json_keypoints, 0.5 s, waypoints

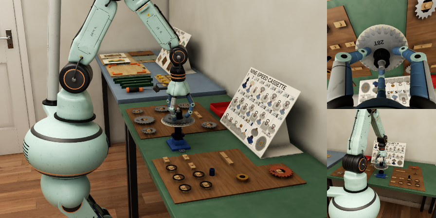R 353 -147 135, 0 0 -100, 77 64 0, 56, tips 0 -36 146, 32 18 146, -31 18 146. Base. Camera -362 -1550 718, 40 86 -33, 91 -42 -1
{"arm": {"points": [353.8, -147.3, 255.5, 324.1, -171.2, 135.6, 382.4, -122.4, 135.4], "thumb": [0.0, -35.7, 146.4], "index": [31.5, 18.0, 146.3], "middle": [-31.2, 18.0, 146.3]}, "base": [0.0, 0.0, 0.000]}

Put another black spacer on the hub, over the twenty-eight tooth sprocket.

{"arm": {"points": [354.1, -147.2, 272.5, 316.0, -178.0, 152.6, 390.7, -115.5, 152.4], "thumb": [0.0, -54.4, 147.7], "index": [46.6, 26.6, 147.5], "middle": [-46.6, 27.0, 147.4]}}
